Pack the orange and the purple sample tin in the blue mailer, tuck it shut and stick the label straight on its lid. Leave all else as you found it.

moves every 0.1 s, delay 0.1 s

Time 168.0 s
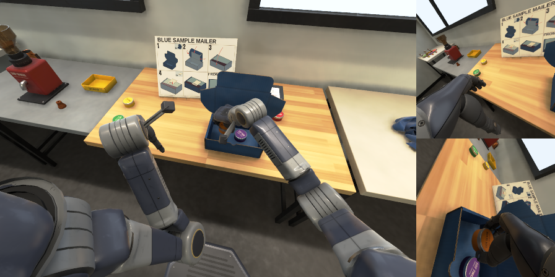C552 R515636371522593529425497566049t515515624i522579625m504579625r488573622l473576609e570612284 L453609337516596524563509423094t515508624i521399625m504398625r488398622l472398604e482626265

R502533502 L538482524504512504500t500494500i500505500m500505500r500505500
R502527501 L539482526505512504500t500495500i500504500m500505500r500505500l500503501
R501519500 L539482526505512504500t500495500i500505500m500505500r500505500
R500512500t502515498i499491499m500495499 L539481525505512504500t500494500i500505500m500505500r500505500
R500505499t501505500i500497500m500498500 L540481525505512504500i500504500m500505500r500505500l501506503
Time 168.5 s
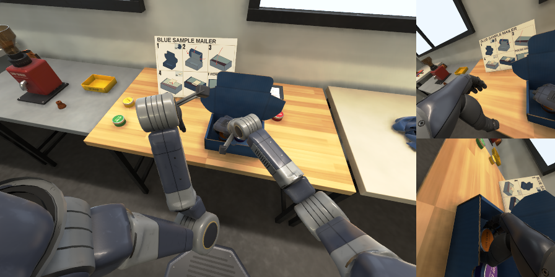C552 R516652372522593529425497566049t515515624i521579625m504579625r488573622l473576609e568616279 L476599353514595528541520411076t515499624i521409625m504407625r488407622l472403606e492618272

R499501498t500499500i500501500m500501500r500501500l500501500 L540481525504512503500t500495500i500504500m500505500r500505500l501514504e515483511
Rt500498500i500502500m500502500r500503500l500503500 L540481525504512503500t500495500i500505500m500505500r500505500e515483512
Rt500497500i500503500m500503500r500504500l500504500 L540481525505513504500t500495500m500505500r500505500l500507501e512484513
Rt500496500i500504500m500504500r500505500l500505500 L539482526505512504500t500495500i500505500m500505500r500505500l500503500e510484514
R500497499t500492500i500507500m500508500r500513500l500512500 L539482526505512503500t500495500i500505500m500505500r500505500l500503500e509483514
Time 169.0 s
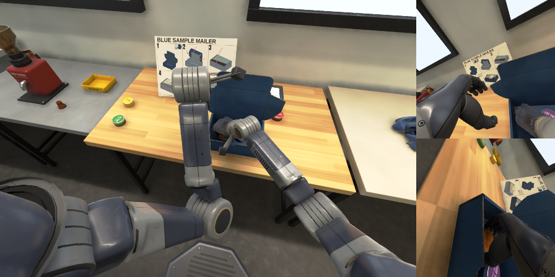C552 R515652372522593529425497566055t515512625i522582625m504582625r488577622l473579609e568617279 L496590366513594531520528406063t515492624i521414625m504414625r488414622l473417610e498611278

R500490498m500506500l500510500 L539482525505512503500t500495500i500505500m500505500r500505500l500503500
R499480498t500496500 L538481525505512504500t500496500i500505500m500505500r500505500l500503500
R498470497l500501500 L539481525505512504500t500496500i500505500m500505500r500505500l500503500
R499463496500501501500t500505500i499495500m500496500r500497499l500496500 L538482525505512503500t500496500i500505500m500505500r500505500l500503500
R510463494501506506500t500512500i499488500m500488500r500489499l500488500e510496501 L536485523504511503500t500496500i500505500m500505500r500505500l500503500
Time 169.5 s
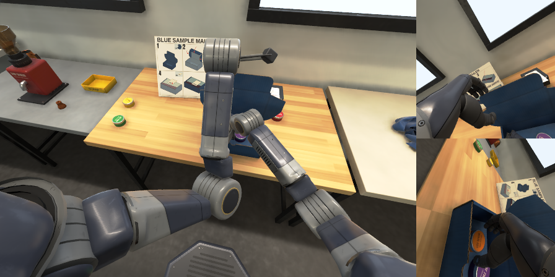C552 R515641371521593529425497566067t515506625i521587625m504588625r488588622l473589609e569614281 L519579383514592536493537407047t515485624i521423626m504423625r488422622l473422610e503599288

R523468493503511511500t500512500i500488500m500488500r500488500l500488500 L531490520504509503500t500496500i500505500m500505500r500505500l500503500
R534478492503515515500t500499500i500499500m500498500r500494500l500496500 L522500512503506501500t500496500i500505500m500505500r500505500l500503500
R540488491504518518500t500505500i500497500m500499500r500496500l500498500 L512509505t500496500i500505500m500505500r500505500l500503500
R543493491504519519500t500501500i500497500m500497500 L504508501t500496500i500505500m500505500r500505500l500504500
R543494491504519519500t500504500 Lt500496500i500506500m500505500r500505500l500504500
